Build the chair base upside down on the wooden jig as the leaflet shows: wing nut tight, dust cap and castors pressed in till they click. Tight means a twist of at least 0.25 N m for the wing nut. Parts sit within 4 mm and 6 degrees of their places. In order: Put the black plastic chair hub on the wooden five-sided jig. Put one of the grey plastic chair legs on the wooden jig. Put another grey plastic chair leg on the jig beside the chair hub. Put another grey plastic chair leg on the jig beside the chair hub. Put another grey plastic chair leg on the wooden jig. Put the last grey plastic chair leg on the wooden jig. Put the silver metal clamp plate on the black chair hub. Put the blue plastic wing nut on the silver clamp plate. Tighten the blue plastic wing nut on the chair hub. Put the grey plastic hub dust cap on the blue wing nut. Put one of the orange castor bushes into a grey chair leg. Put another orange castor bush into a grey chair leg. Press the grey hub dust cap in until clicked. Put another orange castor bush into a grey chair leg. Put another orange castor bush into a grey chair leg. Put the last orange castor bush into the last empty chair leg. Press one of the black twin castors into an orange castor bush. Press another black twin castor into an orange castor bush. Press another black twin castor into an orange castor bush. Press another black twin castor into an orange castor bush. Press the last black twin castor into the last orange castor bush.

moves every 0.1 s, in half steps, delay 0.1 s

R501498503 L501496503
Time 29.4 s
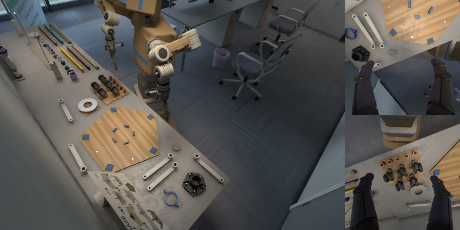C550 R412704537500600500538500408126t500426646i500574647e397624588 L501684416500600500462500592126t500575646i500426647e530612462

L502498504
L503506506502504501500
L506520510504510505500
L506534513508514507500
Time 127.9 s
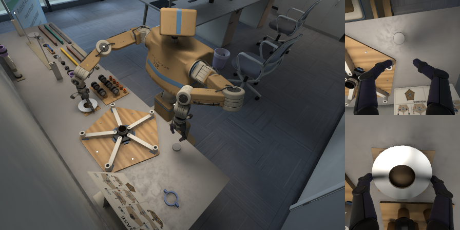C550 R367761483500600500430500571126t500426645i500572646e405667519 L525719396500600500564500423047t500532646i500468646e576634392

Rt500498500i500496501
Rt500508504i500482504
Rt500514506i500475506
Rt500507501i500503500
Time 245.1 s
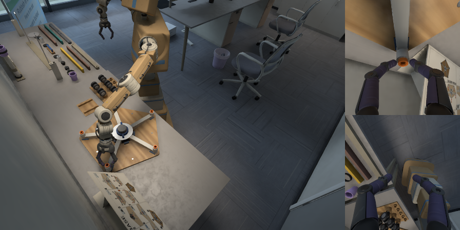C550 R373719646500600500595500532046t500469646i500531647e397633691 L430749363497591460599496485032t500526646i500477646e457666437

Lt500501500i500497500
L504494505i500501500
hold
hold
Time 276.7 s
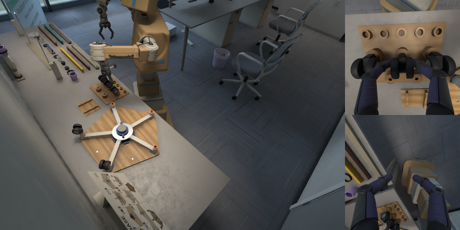C550 R373719646500600500595500532046t500469646i500531647e397632691 L398747532504600504570500429040t500528645i500471646e410651484

L492420463501530503500t500464483
L489430433501558503500
L489446405501582503500
L497466398501590503500e547460444
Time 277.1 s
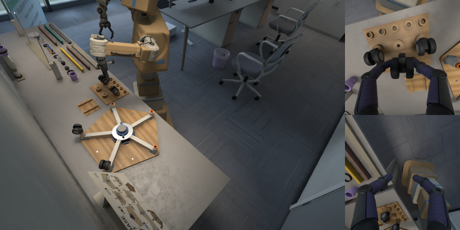C550 R373719646500600500595500532046t500469646i500531647e397632691 L396732523503600504550502413039t500527645i500471646e415640477

L508478400500596504500
L523486407498596503500
L534492411498594503500
L545496413498596503500
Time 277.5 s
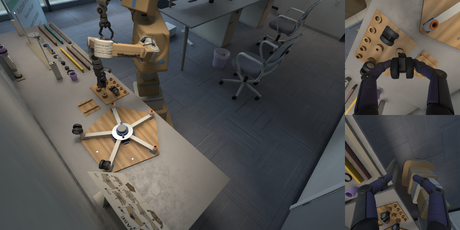C550 R373719646500600500595500532046t500469646i500531647e397633691 L396727504502600503491503400039t500527645i500471646e427633463

L554500420497590501500e560492449
L560504431497582501500
L555506446499568502500
L543512463499550502500
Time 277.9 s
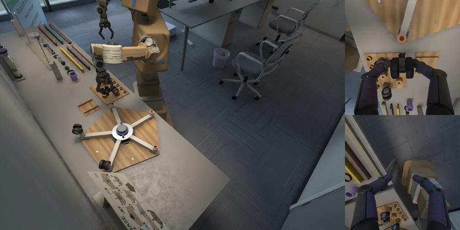C550 R373719646500600500595500532046t500469646i500531647e397633691 L407728484501600500425501434039t500527645i500471646e441632451

L530516476497532501500e520528477
L515508490498514499500e504522489
hold
L502498501
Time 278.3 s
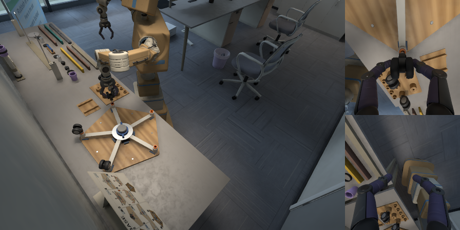C550 R373719646500600500595500532046t500469646i500531647e397633691 L414731478500600500410500456039t500527645i500471646e447637445

hold
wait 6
L502496501
hold
hold
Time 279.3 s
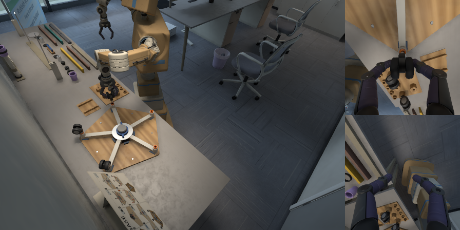C550 R373719646500600500595500532046t500469646i500531647e397633691 L414731478501600499410500456039t500527645i500471646e447637445

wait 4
L501508503
L498520503503502499500
L499528502
L502530501
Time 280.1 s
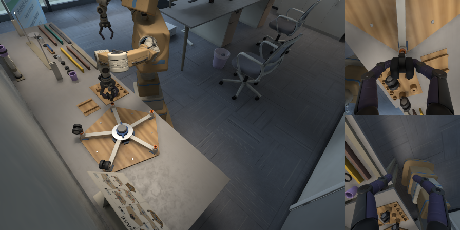C550 R373719646500600500595500532046t500469646i500531647e397633691 L414732479501600500410501456039t500527645i500471646e446638445

L502524501
L502520501
L502518501e496524495
L503516499e499524495
